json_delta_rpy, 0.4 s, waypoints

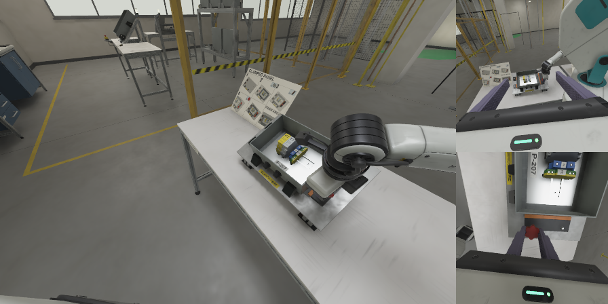R 432 -230 171, 29 -31 -91, 55 -72 42, 34. L 206 223 583, 58 -76 -29, -79 -62 3, 128. Base. Camera 152 12 546, 72 11 -68, 15 -99 0

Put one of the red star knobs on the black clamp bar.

{"right": {"position": {"x": 5.3, "y": -5.6, "z": -14.8}, "rotation": {"roll": 0.1, "pitch": -0.5, "yaw": 0.5}, "grip": 0.18}, "left": {"position": {"x": 0.0, "y": -0.1, "z": 0.0}}}
